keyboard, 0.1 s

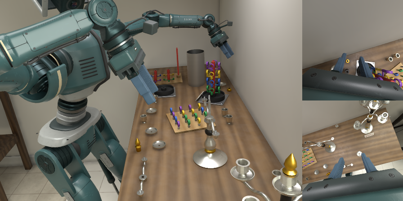R -25 256 607, 43 90 -4, -11 0 -99, 52. L 371 428 1437, 48 82 -30, -52 -1 -85, 39. Base. Camera 1439, -4 41 91, 100 10 0

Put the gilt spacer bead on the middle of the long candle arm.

L> d1 f23 w2 q2
